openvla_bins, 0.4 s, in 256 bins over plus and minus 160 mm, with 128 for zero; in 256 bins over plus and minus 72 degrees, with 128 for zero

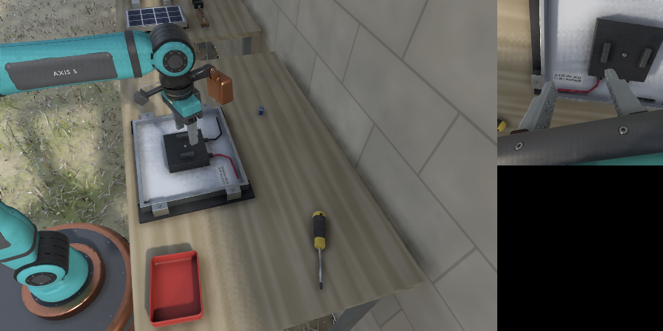R -157 -85 812, -1 66 75, -61 -60 52, 60. Camera 734, 3 -66 -75

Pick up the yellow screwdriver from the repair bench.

197 169 112 129 134 97 135
